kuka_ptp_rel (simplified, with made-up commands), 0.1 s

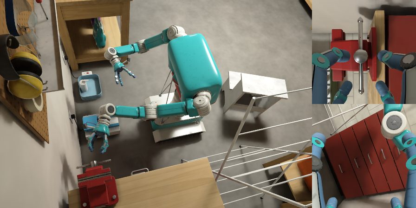R joints 45 26 -12 89 112 -90 5, 461 -84 726, -33 92 -19, 87 38 31, 126, tips 0 -73 123, 72 0 123, 0 72 123, -72 0 123. L joints 79 1 25 64 91 71 -83, 709 411 931, 40 92 -2, 64 -29 -71, 56, tips 0 35 123, 35 0 123, 0 -35 123, -35 0 123. Torso joints 184. Camera 643 741 2096, -22 -40 -89, -96 25 13

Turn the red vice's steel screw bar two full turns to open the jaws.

R: PTP_REL {A1 0.29, A2 0.26, A3 0.24, A4 0.75, A5 0.06, A6 0.12, A7 0.38}
L: PTP_REL {A1 1.54, A2 0.33, A3 0.21, A4 0.54, A5 0.26, A6 0.18, A7 -1.43}
L: GRIP(56.2)
SET_torso({t1 -9.6})
